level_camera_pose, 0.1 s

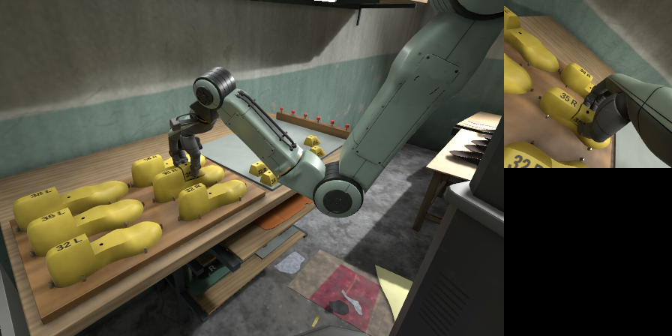R -168 360 648, 3 100 0, -70 2 72, 33, tips 19 28 148, 30 79 150, 8 82 150, -13 51 68. Base. Camera 444, 1 48 88, 100 -2 0
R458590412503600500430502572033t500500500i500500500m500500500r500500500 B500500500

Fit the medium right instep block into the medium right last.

R458591412503600500430502572018t502525493i499489497m500488496r500499500
